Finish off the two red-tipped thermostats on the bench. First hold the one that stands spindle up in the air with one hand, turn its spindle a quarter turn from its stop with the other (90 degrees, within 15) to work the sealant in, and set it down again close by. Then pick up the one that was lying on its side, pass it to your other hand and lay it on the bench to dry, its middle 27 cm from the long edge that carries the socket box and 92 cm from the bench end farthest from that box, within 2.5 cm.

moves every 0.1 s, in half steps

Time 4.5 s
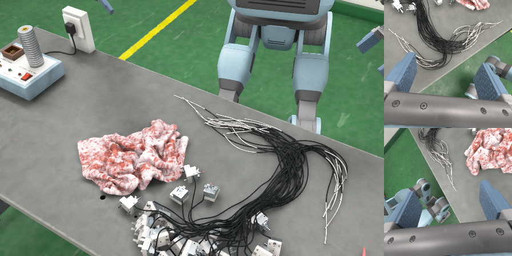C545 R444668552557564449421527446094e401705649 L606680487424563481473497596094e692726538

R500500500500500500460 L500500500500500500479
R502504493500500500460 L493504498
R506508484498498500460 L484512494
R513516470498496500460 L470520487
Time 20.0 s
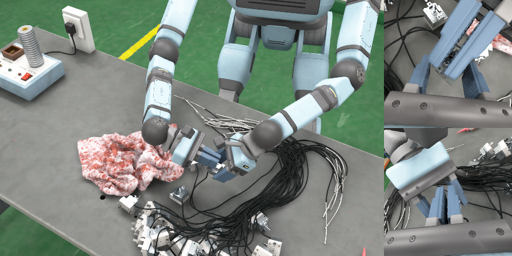C545 R507729447588534466460513409005e466723562 L506741450431572499490491599053e608720522

R498502499502516501500 L499500502498492500500
R500500498502516501500 L500500500498492500500
R500500498502514501500 L500498502498494499500
R500500498502514501500 L500500502500494498500
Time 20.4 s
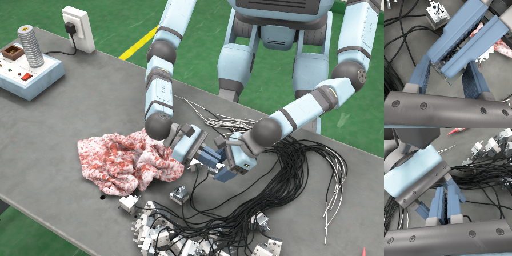C545 R507729447584535458451514414005e463727565 L506741450431572495485492599053e609721522

R497500497500516502500 L498500500498494500500
R497500497500516502500 L498500500498492500500
R500500498502516501500 L500500502498492499500
R500500498502514501500 L500500502498494499500
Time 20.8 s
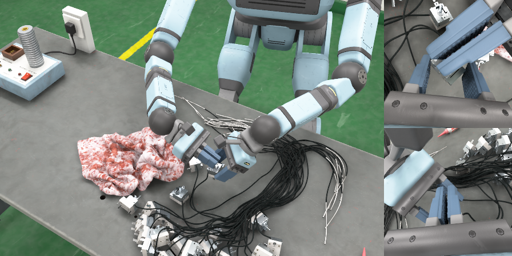C545 R507729446577537448439515422005e461729568 L506741451432573490478493597053e610723523

R500500498500514500500 L500500502500494500500
R499500496502516500500 L500500500500494500500
R499500496502516501500 L500500500498492500500
R500500498500516502500 L500500500498492499500
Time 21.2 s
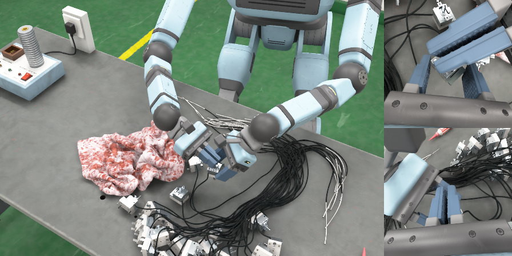C545 R506729446570538440431516430005e459731571 L506741451432572486473494596053e611724523

R498500499500516502500 L500500502498494499500
R498500499502514501500 L498500500500494498500
R498502499502514501500 L498500500500492500500e497508505
R500500498502516501500 L500500500498492500500e499510506
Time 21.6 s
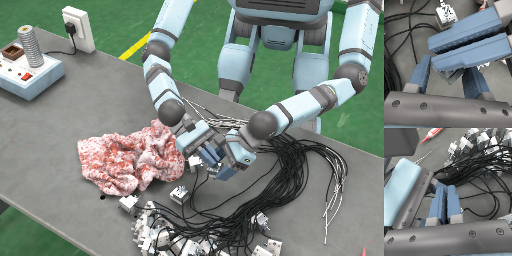C545 R506729446562540433423516438005e458732573 L506741451434573482468495595053e611725524

R500500498502516501500 L500500500500492498500
R500500498500512500500 L500500500500494498500
R500500500500508500510
R500500500500504500508 L500500500500498500500
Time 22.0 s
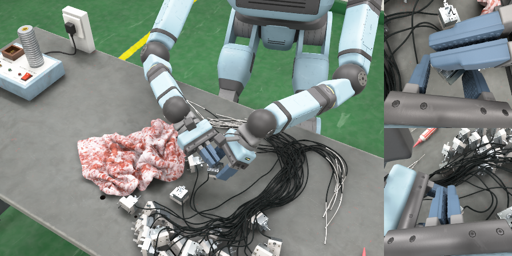C545 R506729445555541428417516446005e457733574 L506741451435573479464496593053e611725524

hold
hold
L500500500
R497498505
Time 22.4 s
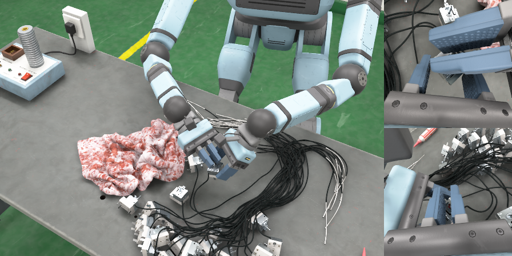C545 R506729445555541427417516446013e457733574 L506741451435573478464495593053e611725524

R492494510
R485490516
R484488520
R486488520
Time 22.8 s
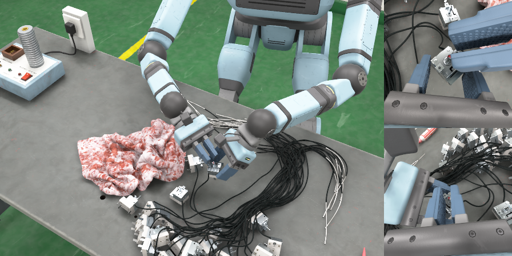C545 R503727449555541427417516446013e454734576 L506741451435573478464495593053e611725524

R489492515
hold
hold
hold
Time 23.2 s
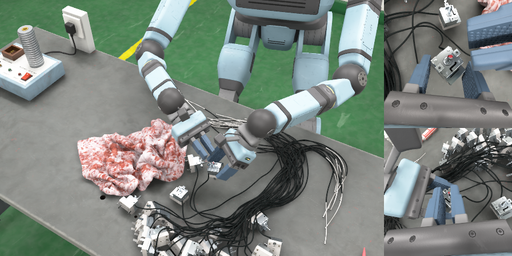C545 R502726451555541427417516446013e452734578 L506741451435573478464495593053e611725524

R500498500500496500500 L500500500500504500500
R502498500498490500500 L500500500500508500500
R501500498498484499500 L502500500500510502500
R501502496497480497500 L502498500503514503500
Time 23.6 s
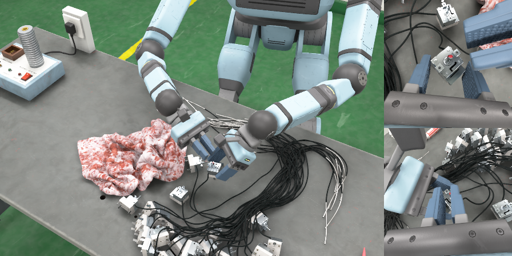C545 R502726451560540431421516440013e452733577 L506741451434573482469495595053e611725524

R501502496497474497500 L502498500502518501500
R503502495497468497500 L500498500502520501500
R503502495497466497500 L500500500502518501500
R503502495497466497500 L500500500502516501500
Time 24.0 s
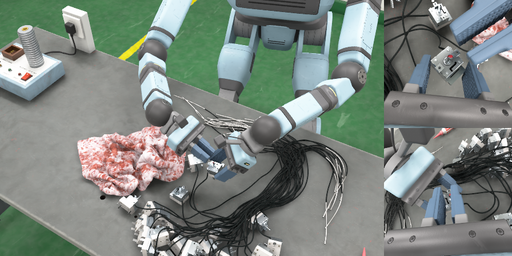C545 R502726449576537446438516424013e456730572 L506741451431572493482493598053e609722523

R501502496495466497500 L500498500502512501500
R503502495495466497500 L500498500502508501500
R503502495495466497500
R503502497495466497500
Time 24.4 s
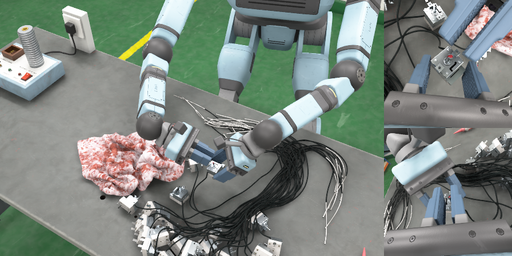C545 R503727448588533467461514409013e462722563 L506741451430571499489491599053e608720522

R503504497497466497500
R505504497498468499500
R510504498498474499500
R512504497498480499500
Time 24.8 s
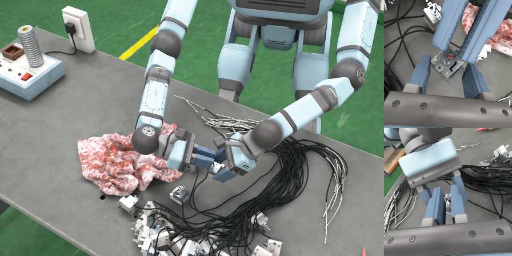C545 R504728448594531486482513403013e470708553 L506741450430572499489491599053e608720522

R514504499498486499500
R516504500
R510504500500498502500
hold
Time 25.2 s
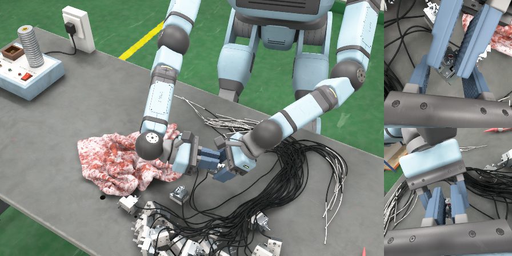C545 R507729448595530494490512401013e476702549 L506741451430572499489491599053e608720522

hold
R500502500500500500487
hold
hold
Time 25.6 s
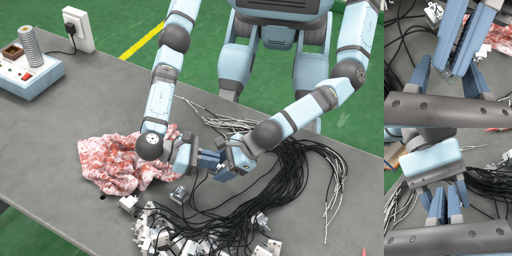C545 R507729448595530495491512401005e477701548 L506741450430572499489491599053e608720522

hold
hold
hold
R500500498500504500500 L500500502498500500500
R500500498500508500500 L500500502498498500500
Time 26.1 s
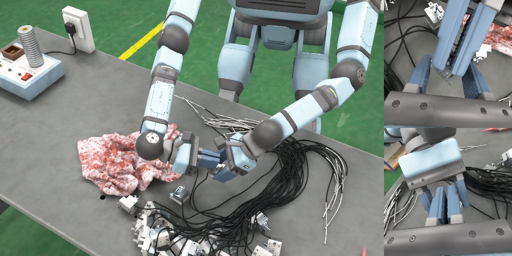C545 R507729448595530494490512401005e476702549 L506741450430571498488491599053e608720522

R498500499502510501500
R498498499502510501500 L499498502500498498500
R500498498500510502500
R500500498500510500500 L500500502498498500500
